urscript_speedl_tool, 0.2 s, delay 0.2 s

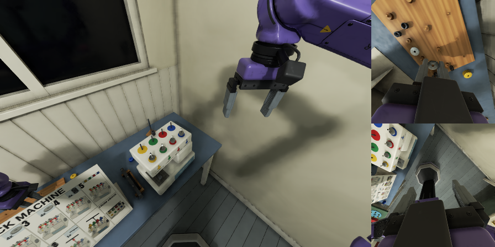R 160 198 261, 0 100 0, 100 0 3, 94. L -710 670 173, 0 100 1, -5 -1 100, 26. Base. Camera 1465, 0 68 73, 100 0 0

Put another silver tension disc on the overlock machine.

speedl(in_tool([0.000, 0.000, 0.000, 0.00, 0.00, 0.00]), a=5) # right
rq_move(0) # right
speedl(in_tool([-0.182, 0.116, -0.098, -0.01, -0.02, 0.06]), a=5) # left
rq_move(254) # left
set_base([0.000, 0.000, 0.00])
